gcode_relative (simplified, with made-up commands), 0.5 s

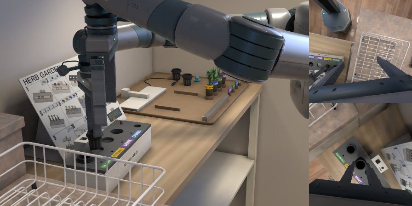R 718 91 149, 0 0 -100, 49 -87 0, 41. L 624 400 331, 0 0 -100, 0 100 0, 128. Base. Camera 440 1409 697, 7 -94 -33, -100 -7 -2

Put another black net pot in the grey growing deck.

T1 G91 G1 X-0.4 Y-2.8 Z-0.4 A0.0 B0.0 C0.0 S38.8
